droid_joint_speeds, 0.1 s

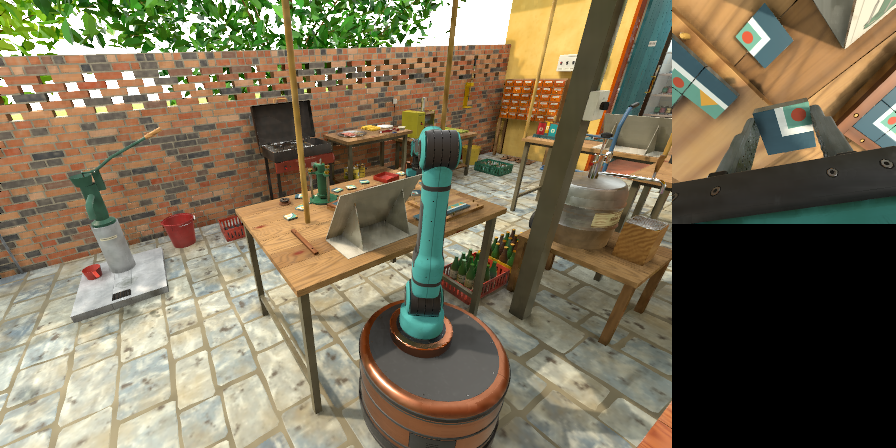R joints 42 -7 114 1 72 -11, 443 -343 110, 1 1 -100, 52 85 1, 57. Base. Camera -573 795 697, 75 -48 -45, -55 -83 -5

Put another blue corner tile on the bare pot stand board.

[0.49, 0.16, -0.07, 0.00, -0.09, 0.41, 0.56, 0.000, 0.000, 0.00]
